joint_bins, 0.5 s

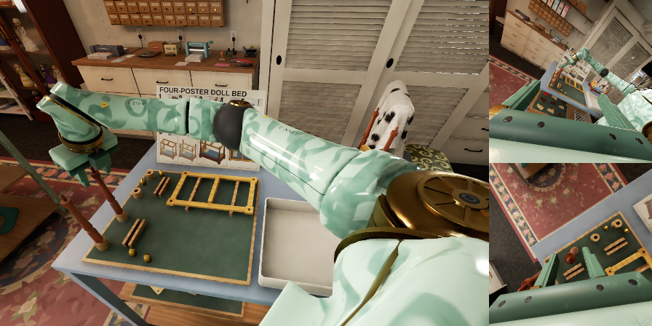R joints 91 18 -76 70 -143 96 6, 657 -94 192, 37 10 -92, 24 -97 0, 46. L joints -3 52 56 111 -80 104 -54, 353 405 368, 49 -86 -14, -78 -51 36, 110. Torso joints 318. Base. Head -48 40. Camera 131 -63 544, 51 -57 -64, -74 -67 0

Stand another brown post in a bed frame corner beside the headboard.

132 128 128 128 129 131 127 0 128 128 128 128 128 128 128 255 128 128 128 128 128 128
